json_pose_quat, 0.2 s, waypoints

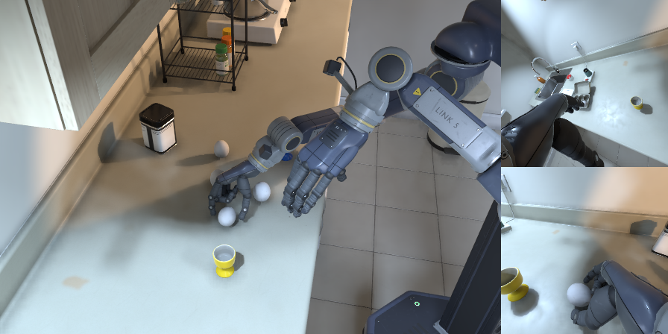R 582 -384 27, 41 40 -82, 70 -71 0, 36, tips 15 12 124, 15 82 125, 6 44 74, -10 40 66, -21 39 59. L 566 -101 331, 0 0 -100, -100 0 0, 96, tips 15 12 123, 21 -106 124, 4 -106 125, -13 -107 122, -28 -104 102. Camera 1012 372 952, -41 -62 -67, -84 55 0
{"right": {"position": [0.582, -0.384, 0.027], "rotation": [0.115, -0.882, -0.363, -0.277], "gripper": 0.036, "thumb": [0.015, 0.012, 0.124], "index": [0.015, 0.082, 0.125], "middle": [0.006, 0.044, 0.074], "ring": [-0.010, 0.040, 0.066], "little": [-0.021, 0.039, 0.059]}, "left": {"position": [0.566, -0.101, 0.331], "rotation": [0.000, 0.707, -0.707, -0.001], "gripper": 0.096, "thumb": [0.015, 0.012, 0.123], "index": [0.021, -0.106, 0.124], "middle": [0.004, -0.106, 0.125], "ring": [-0.013, -0.107, 0.122], "little": [-0.028, -0.104, 0.102]}}

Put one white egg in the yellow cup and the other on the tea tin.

{"right": {"position": [0.582, -0.382, 0.026], "gripper": 0.037, "thumb": [0.015, 0.011, 0.124], "index": [0.015, 0.083, 0.125], "ring": [-0.010, 0.040, 0.065]}}
